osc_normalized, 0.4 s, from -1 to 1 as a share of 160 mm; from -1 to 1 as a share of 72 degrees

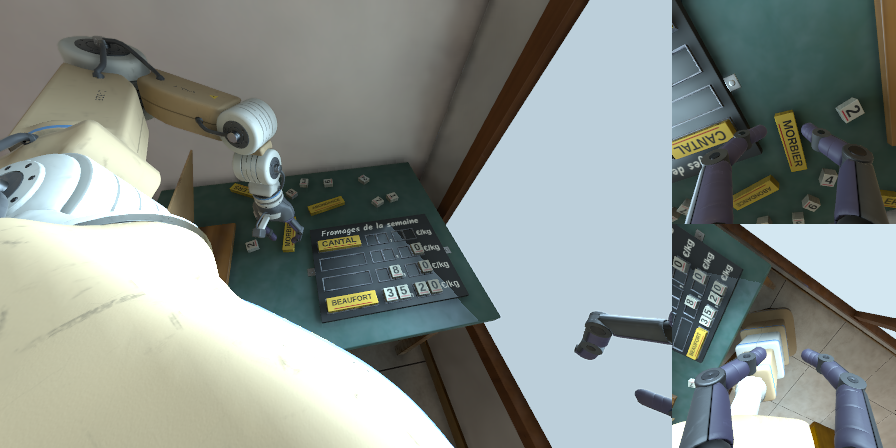R 293 -180 1134, 0 0 -100, -18 -98 0, 40, tips 0 -29 146, 0 28 147. L 242 374 936, 0 -1 -100, -51 86 -1, 40, tips 0 29 146, 0 -28 147. Base. Head 40 52. Camera 74 50 1433, 47 39 -79, 64 -77 0

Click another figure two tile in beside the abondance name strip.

[0.000, 0.002, 0.000, -0.002, 0.000, 0.000, 0.37, 0.000, 0.000, 0.000, 0.000, 0.000, 0.000, -0.243, 0.460, -0.129, 0.006, -0.001, 0.347, 0.37, 0.000, 0.000, 0.000, 0.000, 0.000, 0.000, 0.000, 0.000, 0.000, 0.000, 0.000]
